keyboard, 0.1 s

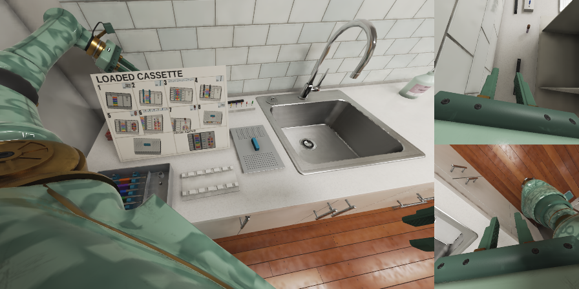R 358 296 45, 0 100 0, -41 0 -91, 30. L -332 271 600, 59 77 23, 12 20 -97, 30. Base. Head 34 50. Camera 465, 0 77 64, 100 0 0

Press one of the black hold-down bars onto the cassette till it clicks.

L> a17 f17 s7 k2 j1
